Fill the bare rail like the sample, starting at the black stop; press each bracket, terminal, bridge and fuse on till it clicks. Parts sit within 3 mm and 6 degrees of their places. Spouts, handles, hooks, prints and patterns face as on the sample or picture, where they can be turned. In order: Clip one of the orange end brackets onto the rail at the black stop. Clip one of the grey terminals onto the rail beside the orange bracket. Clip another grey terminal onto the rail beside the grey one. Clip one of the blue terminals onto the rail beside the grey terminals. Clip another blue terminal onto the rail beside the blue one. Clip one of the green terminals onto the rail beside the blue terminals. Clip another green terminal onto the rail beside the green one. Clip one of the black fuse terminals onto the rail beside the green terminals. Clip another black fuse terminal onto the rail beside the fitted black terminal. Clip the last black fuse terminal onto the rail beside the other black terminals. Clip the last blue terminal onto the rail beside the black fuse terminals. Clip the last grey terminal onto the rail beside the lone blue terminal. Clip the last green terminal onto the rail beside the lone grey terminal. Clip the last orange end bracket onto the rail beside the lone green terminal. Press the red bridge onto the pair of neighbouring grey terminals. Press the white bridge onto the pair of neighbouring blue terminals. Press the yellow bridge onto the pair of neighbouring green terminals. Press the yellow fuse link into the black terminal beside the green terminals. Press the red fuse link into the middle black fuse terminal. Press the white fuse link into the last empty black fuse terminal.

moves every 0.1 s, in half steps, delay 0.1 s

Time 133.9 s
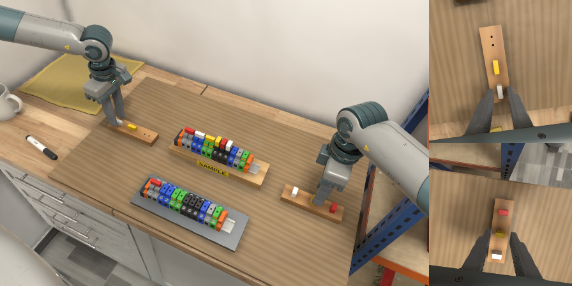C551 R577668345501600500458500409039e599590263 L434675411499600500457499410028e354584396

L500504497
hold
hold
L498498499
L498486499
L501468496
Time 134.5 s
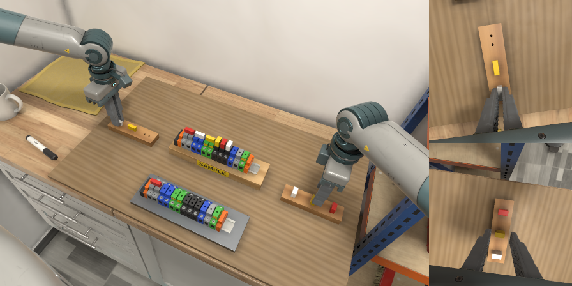C551 R577668345501600500458500409039e599590263 L434676411500600500457500410009e354585396

L509438484
L522420467e516460502
L545418434e537456508
L569428402e562454514
L583448380e588462519
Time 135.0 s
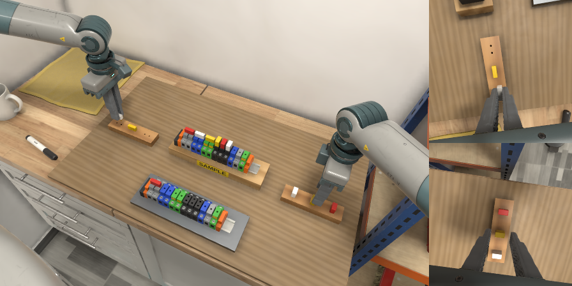C551 R576668345501600500458500409039e599590263 L438664406500600501458501409009e355579396

L591462373e604470521
L591474369e616476519
L591478366e628474513
L591480366498498499500
L591480366
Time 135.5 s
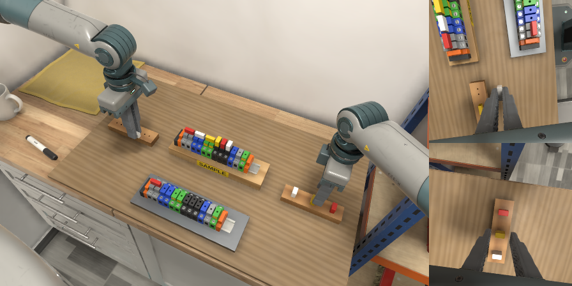C551 R577668345501600500458500409039e599591263 L457656379499600501457501410009e377571400

L591482366
L587488371e649480482
L572510391
L550530420
L525544456
